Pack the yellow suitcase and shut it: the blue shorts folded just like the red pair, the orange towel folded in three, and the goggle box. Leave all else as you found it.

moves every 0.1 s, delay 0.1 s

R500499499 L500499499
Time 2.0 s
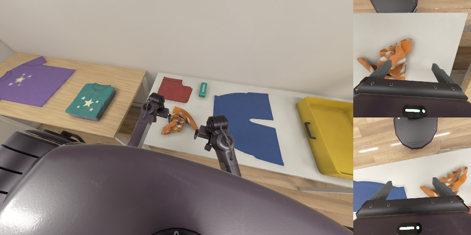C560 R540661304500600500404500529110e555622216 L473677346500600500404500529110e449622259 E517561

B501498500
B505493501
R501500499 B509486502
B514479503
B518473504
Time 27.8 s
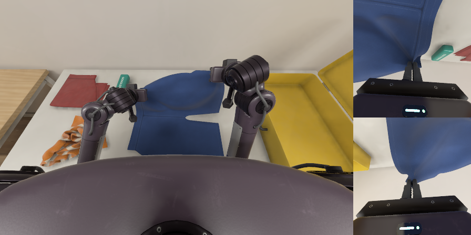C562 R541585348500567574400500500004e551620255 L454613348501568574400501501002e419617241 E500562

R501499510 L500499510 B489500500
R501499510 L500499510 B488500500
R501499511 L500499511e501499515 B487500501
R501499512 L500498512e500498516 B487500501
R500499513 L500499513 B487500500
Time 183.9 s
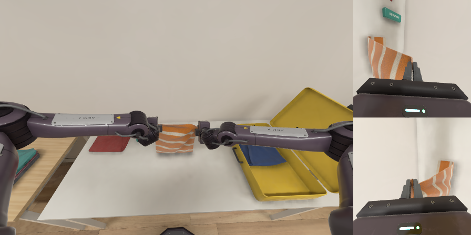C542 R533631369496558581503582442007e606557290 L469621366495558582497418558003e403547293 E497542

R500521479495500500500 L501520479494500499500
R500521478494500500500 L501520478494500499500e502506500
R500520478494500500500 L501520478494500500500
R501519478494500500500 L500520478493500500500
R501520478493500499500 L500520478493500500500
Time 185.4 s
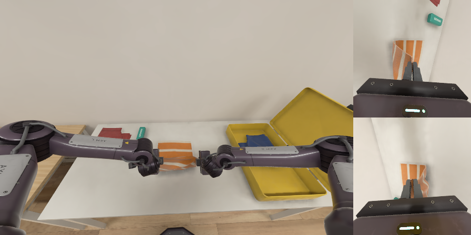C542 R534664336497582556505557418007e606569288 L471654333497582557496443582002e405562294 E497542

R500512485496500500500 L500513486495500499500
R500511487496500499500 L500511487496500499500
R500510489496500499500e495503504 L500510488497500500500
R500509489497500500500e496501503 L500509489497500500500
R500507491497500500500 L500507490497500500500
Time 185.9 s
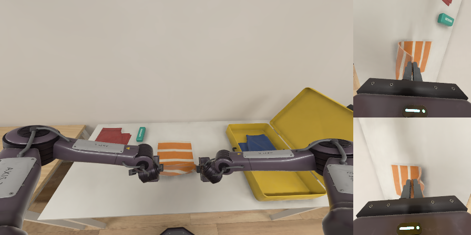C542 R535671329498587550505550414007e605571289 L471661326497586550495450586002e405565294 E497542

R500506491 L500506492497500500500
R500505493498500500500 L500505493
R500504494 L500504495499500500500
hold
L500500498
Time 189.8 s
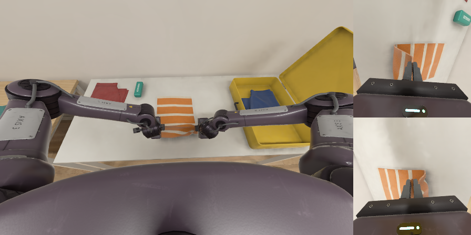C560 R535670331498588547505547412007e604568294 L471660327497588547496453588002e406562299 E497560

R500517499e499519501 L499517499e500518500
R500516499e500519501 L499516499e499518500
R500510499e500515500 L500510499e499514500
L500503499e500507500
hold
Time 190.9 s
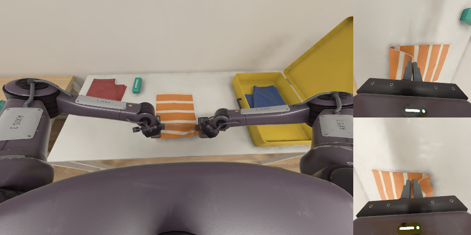C560 R535668331498588547505547412007e605566294 L471659328497588547496453588002e406561299 E497560

R499500499498500500500 L498500501498500500500
R498500500496500500500 L497501503496500499500
R497500502495500500500 L496501505495500499500
R495500503494500500500 L495502507494500500500
R494500504492500499500 L494503509492500500500
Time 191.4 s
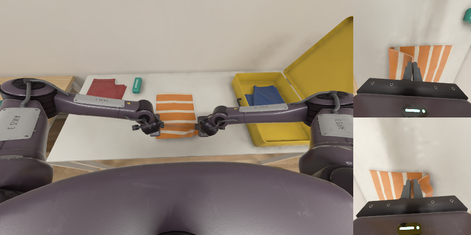C560 R534669332498591542505542409007e603567295 L470659330498591542495458591002e405559298 E497560

R494500505490500499500 L494504510490500499500
R494501505489500499500 L494505512489500499500
R495501506489500499500 L494506513489500499500
R496502507490500500500 L495506513490500499500
R497502506491500500500 L497506512491500499500e511500506
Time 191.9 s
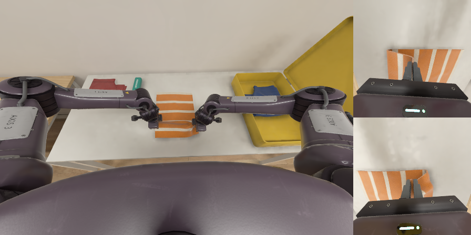C560 R531669335499597524505524403007e596567301 L467662337499597524495476597002e406559299 E497560

R498503506493500499500 L497507512493500500500e513500507
R498503507494501499500 L497508512494500500500
R498505507494500500500 L497510512494500500500
R498506507494500500500 L498510512495500500500
R498506507495500500500 L498510512495500500500
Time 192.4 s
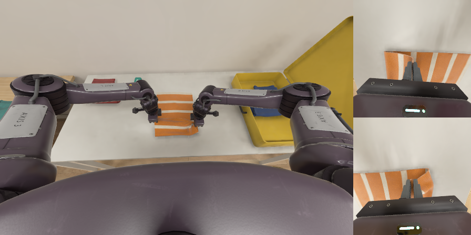C560 R530672340500599510505510401007e589568304 L466667344500599510495490599002e413561302 E497560

R498506508495500500500 L498510512495500499500
R499506508495500499500 L498510511494500499500
R499506508495500499500 L498509512494500500500
R499506508495500500500 L499509512495500500500
R499506508495500500500 L499510512496500500500
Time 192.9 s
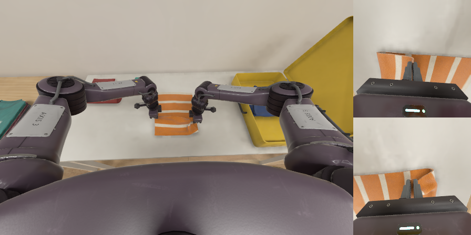C560 R529676344500600500505500400007e581570307 L465673351501600500495500600002e423565304 E497560

R499505508496500500500 L499509512496500500500
R500505508496500500500 L499508512497500500500
R500505507497500500500 L499508511497500500500
R499505506497500500500 L498508510497500501500
R500504506 L497508507497500501500
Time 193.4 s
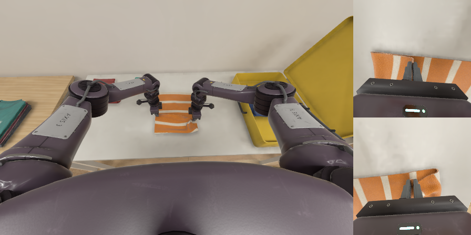C560 R529679349500600493505493400007e572572309 L464679359501600492495508600002e440571305 E497560

R501503505498500499500 L498504506
R501502503 L499501504
R500501501499500500500 L499499502500500500500
hold
L498498497
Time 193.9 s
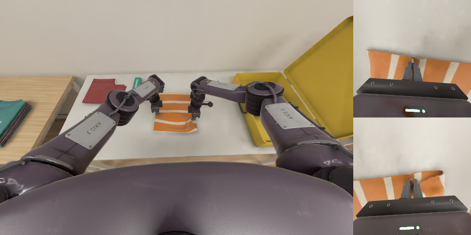C560 R529681352500599489505489401007e568573309 L464681363501599489495511599003e455577302 E497560

hold
R500499499 L498498496
hold
hold
R500498499500498500500
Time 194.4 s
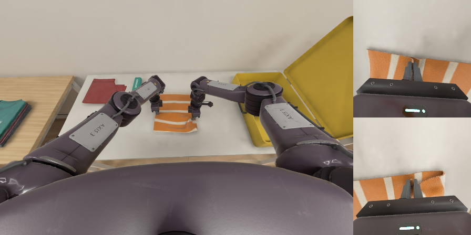C560 R529681352500599489505489401007e568573309 L464681363501599490495511599003e455577301 E497560

R500498501501496500500
R501497503501494500500
R501497503501492500500
R501497504502489500500
R502497505502488501500
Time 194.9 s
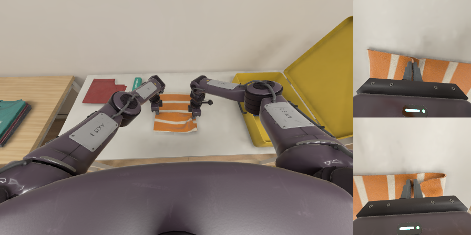C560 R529680354501600492519492402007e567572310 L464681363501599490495510599003e455577301 E497560

R502497506502488501500
R502497506502488501500
R501498505502488500500
R502499505503488500500
R501499506502487501500e493495502
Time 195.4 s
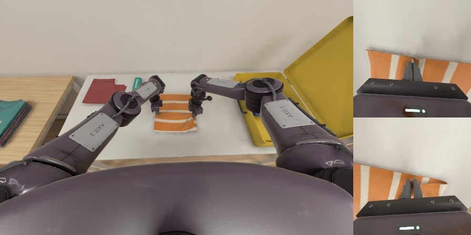C560 R530680358501600496541496409007e567570311 L464681363501599490495510599003e455577301 E497560

R502499506501487500500
R501499506502488500500
R501500505502488500500
R502501505501487500500
R502501505501488500500
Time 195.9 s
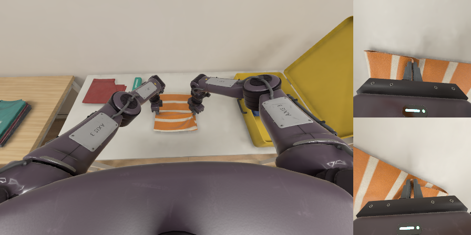C560 R530680362501600498562498422007e564568312 L464681363501599490495510599003e455577301 E497560

R502501505501489500500
R502501504501490500500
R502501502501493500500
R502500501501495500500
hold
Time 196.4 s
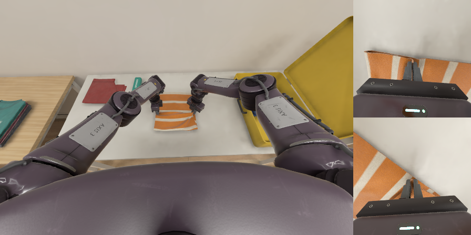C560 R530682365500600500574500433007e562569312 L465681363501599490495510599003e455577301 E497560

hold
hold
R502499499500500499525 L498497495500500500529
hold
hold
hold
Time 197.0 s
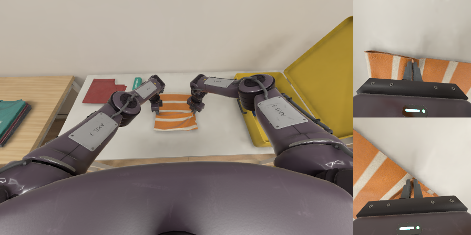C560 R530682365500600500575500433007e561569312 L465681363501599490495510599003e455577302 E497560

L498498495
hold
hold
hold
hold
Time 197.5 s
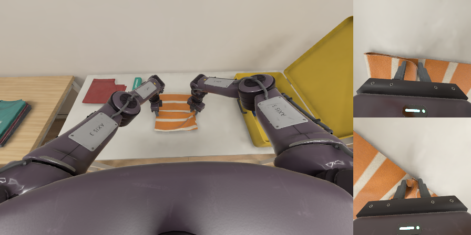C560 R531682365501600500574499433032e561569312 L464681363501599489495511599032e455577302 E497560

hold
hold
hold
R500499499500501500500 L499498497
R500498502500504500500 L499497500502500500500
R500497505500507500500 L499497503503500501500e497497501
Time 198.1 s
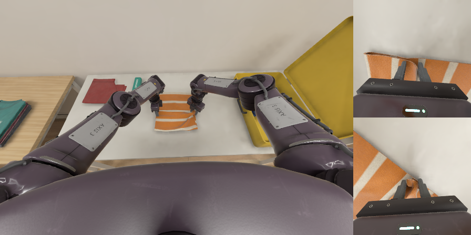C560 R531682366501600500573499432032e560569312 L464681363501599490495510599032e455577301 E497560

R500497508500509500500 L498497506505500501500
R500497510500511500500 L498496506506500500500
R500495509501513500500 L499495507506500500500
R499494507501514500503 L498495506505500501503
R500494505501514500500 L499494504
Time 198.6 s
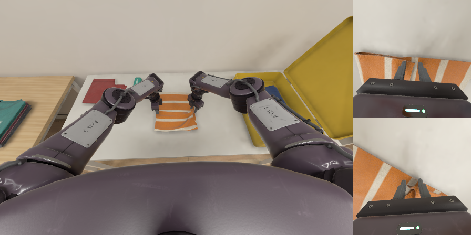C560 R531680371500600500558500418032e554571311 L464681369500600499495501600032e451574303 E497560

R500493502501514500505 L499493504502500500506
R500493501502514501500 L501492503
R499492502502515501508 L499491502501500500506e502497501
R499492501501515500500 L499491502502500500500e498496502
R497491500501514500503 L498490501502500500503e498496502
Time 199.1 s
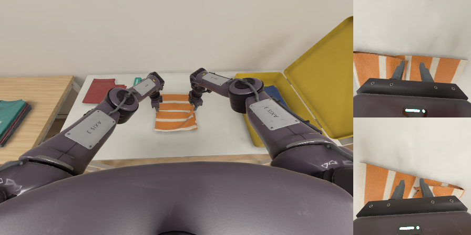C560 R530677375500600503533503405040e553571311 L464677373499600502495498600040e453573303 E497560

R496490499502514500500 L498489500e499496501
R497490499501514501500 L499489499501500500500
R498491498501513501500 L500490497501500500500
R498492498501510500503 L500490497501500500503
R498493498501507500500 L499492496501500500500
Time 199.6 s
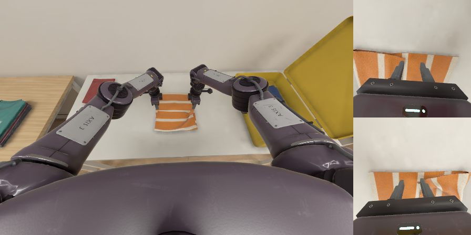C560 R528673376500600505507505400046e557570312 L464673375499600504495496600046e449569305 E497560

R498495497500504500500 L499494496
R500498497500502500500
R500499497
hold
hold
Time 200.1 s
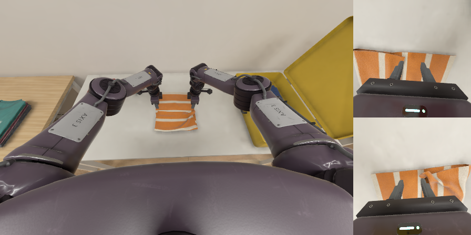C560 R528672376500600505501505400046e557569312 L464671375499600505495495600046e447567306 E497560

hold
hold
R500498496 L498498494
R501498495
hold
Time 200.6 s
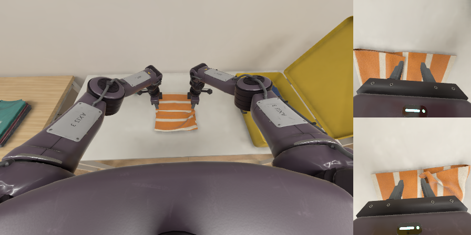C560 R528671375500600505502505400046e559569312 L464671375499600505495495600046e445567306 E497560

hold
L500498496
B502500500
B509500500
B517500500
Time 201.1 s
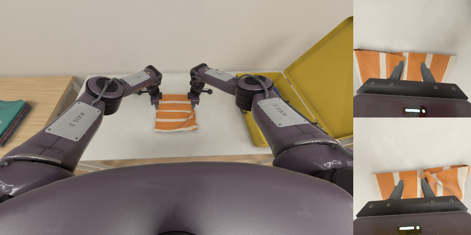C560 R528671376500600506502506400046e558569313 L464671375499600505495495600046e445567307 E497560

B525499500
L499501500 B531499500
B536499500
B538499500
B539499501
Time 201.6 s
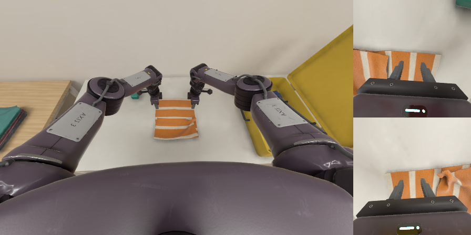C560 R528672375500600505502505400046e558569312 L464671375499600505495495600046e445567306 E497560

B537499501
B533499500
B527499500
B520500500
B512500500
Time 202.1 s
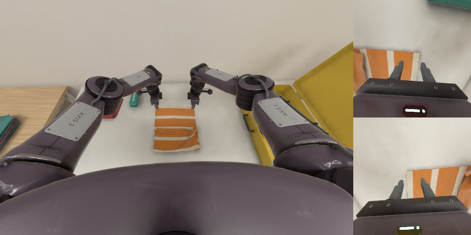C560 R528672374500600505502505400046e559569310 L464671374499600505495495600046e444566305 E497560

B505500500
hold
hold
L499499495
hold
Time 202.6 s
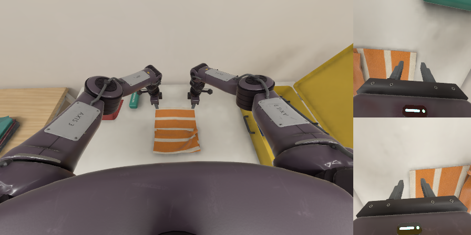C560 R528671375500600505502505400046e559569312 L464671375499600505495495600046e444566307 E497560

hold
L499499498
hold
R500498497
hold
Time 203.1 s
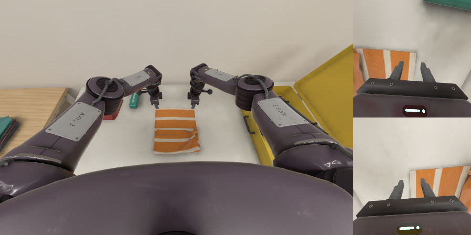C560 R528671375500600505502505400046e559569312 L464671375499600505495495600046e445567306 E497560

L499498497
R500498496
R500498493
R500497492
R499497491500500500497
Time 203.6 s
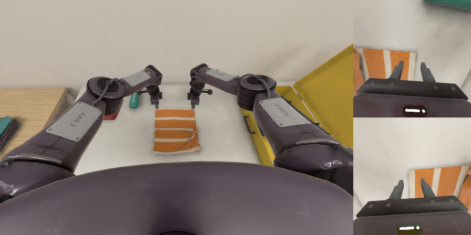C560 R528671374500600505502505400046e561569312 L464671375499600505495495600046e446567306 E497560

R498497490
R498497489500500500496
R498497488
R498497487499500500500
R497497486
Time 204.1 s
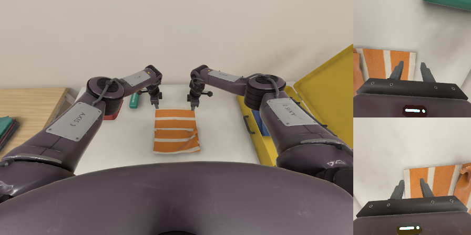C560 R526670368500600505502505400042e567568311 L464671375499600505495495600046e445567306 E497560

R497497485499500500496
R498497483
R498497482
R497497482
R496497481499500500495
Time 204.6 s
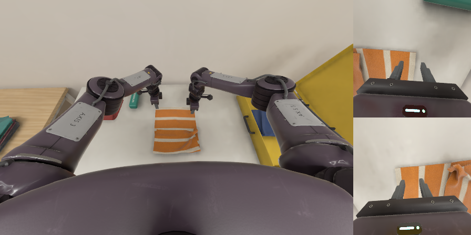C560 R525669360500600504502504400038e573568310 L464671375499600505495495600046e445567306 E497560

R496497480
R496498479499500500497
R496498478
R496498478499500500497
R496498478
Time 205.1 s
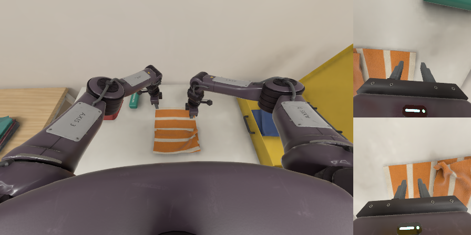C560 R523668349500600502502502400027e578569308 L464671375499600505495495600046e445567306 E497560

R496499478499500500497
R495499478
R496499478499500500497e503500499
R496499478
R496499478499500500497
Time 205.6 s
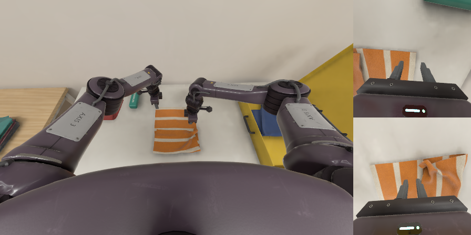C560 R521667337500600501502501400021e582569307 L464671375499600505495495600046e445567306 E497560

R496500477
R496500477500500500497
R496501476
R495502474499500500497
R495504473
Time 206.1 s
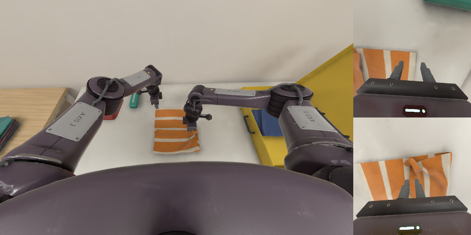C560 R518668324500600500502500400012e584572305 L464671375499600505495495600046e445567306 E497560

R495505473500500500497
R496506474
R496507477
R496508481e497505499
R497509485e496504500
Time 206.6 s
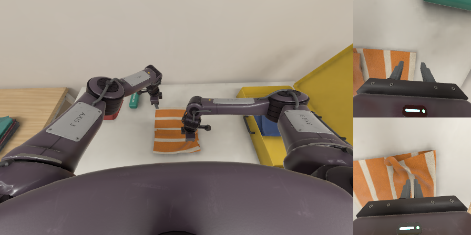C560 R516672312500600500502500400008e584576303 L464671375499600505495495600046e446567306 E497560

R498512490
R499515494500500500503
R500519497500500500503
R501519499500500500503
R503511502500500500503
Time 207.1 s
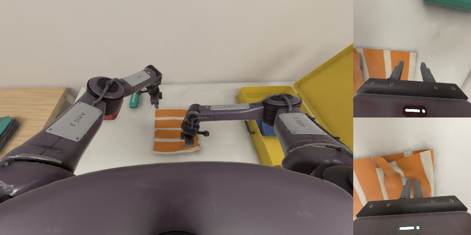C560 R516681309500600500502500400008e582580302 L464671375499600505495495600046e446567306 E497560

R507503507500500500497
R513500514500500500494
R516500518501500500494
R517500519
R517499519500500500507
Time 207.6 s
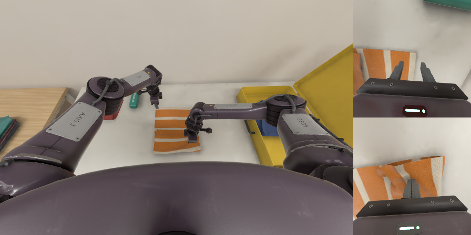C560 R523683317500600500502500400000e586578301 L464671375499600505495495600046e445567306 E497560

R517499518
R517500516500500500497
R517500516
R517499516
R515499516500500500509e502493502
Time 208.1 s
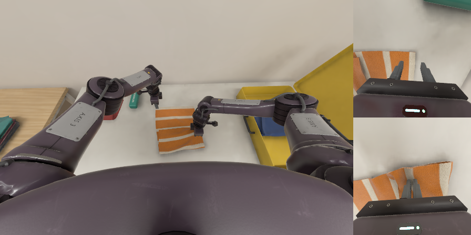C560 R532683327500600500502500400005e591575300 L464671375499600505495495600046e445567306 E497560

R513500515500500500510
R508499516501500500508
R504498516501500500510
R501493516501500500500
R500489517501500500503
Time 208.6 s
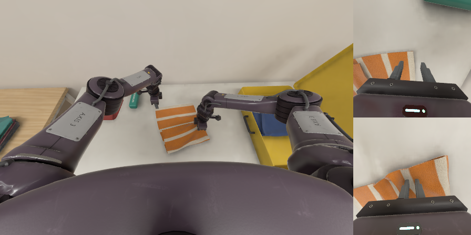C560 R537682336499600501502501400011e590573301 L464671375499600505495495600046e445567306 E497560

R499485517502500500500
R499484517502500500506
R499485517
R499488518501500499504
R498492518
